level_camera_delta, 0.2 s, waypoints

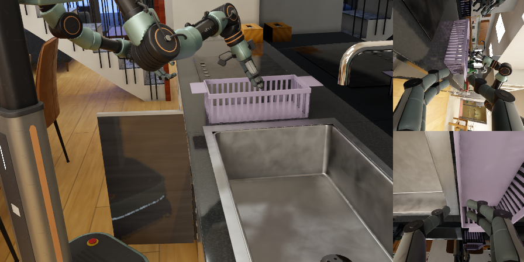R 185 369 1273, 47 88 -2, -6 5 100, 29, tips 0 -24 146, 12 22 146, -12 22 146. L -115 389 1574, 73 21 -65, 10 -97 -20, 34, tips 0 26 146, 12 -25 147, -12 -25 147. Camera 1086, -2 39 92, 100 4 0

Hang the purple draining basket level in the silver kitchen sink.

R500500500500500500501t500500500i500500500m500500500 L507503484494502506499t500500500i500500500m500500500
